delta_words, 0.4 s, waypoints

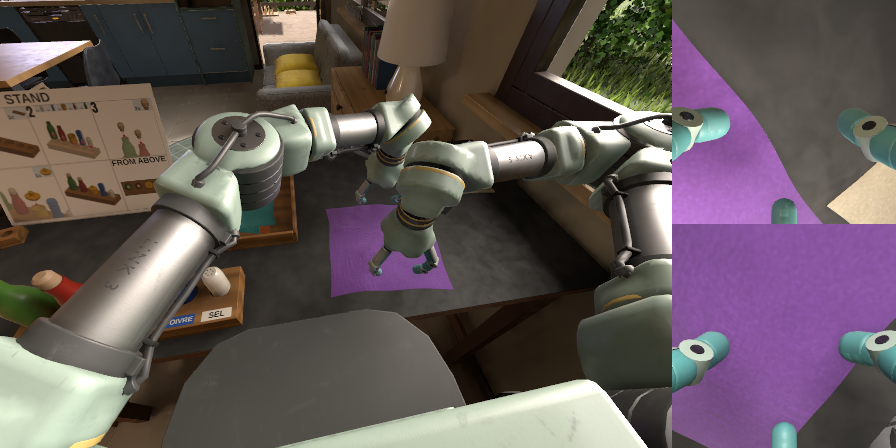R 123 431 285, -1 99 12, 6 12 -99, 76, tips 0 -46 147, 40 23 146, -40 23 146. L 109 424 494, -2 94 35, -6 -35 94, 75, tips 0 45 147, 40 -23 147, -40 -23 146. Base. Head -10 48. Camera 475, 0 75 66, 100 0 0

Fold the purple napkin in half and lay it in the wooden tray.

R right 1 down 9 close 1t500501500i501500500m499500500 L down 10 open 1t500500500i501500500m500500500 B500500500 E500500
